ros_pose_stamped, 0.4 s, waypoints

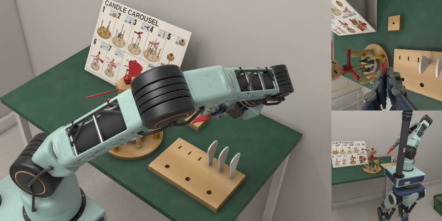R 500 -123 242, 10 64 -77, 31 -75 -59, 3. Base. Camera -278 -606 1061, 57 48 -67, 64 -77 0
pose: {position: {x: 0.5004, y: -0.1230, z: 0.2421}, orientation: {x: -0.930, y: -0.130, z: -0.098, w: 0.328}}
gripper: {position: 0.0029}
base: {forward: 0.0000, left: 0.0000, turn_left: 0.000}

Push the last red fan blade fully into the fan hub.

pose: {position: {x: 0.4953, y: -0.1244, z: 0.2420}, orientation: {x: -0.866, y: -0.173, z: -0.133, w: 0.451}}
gripper: {position: 0.0000}
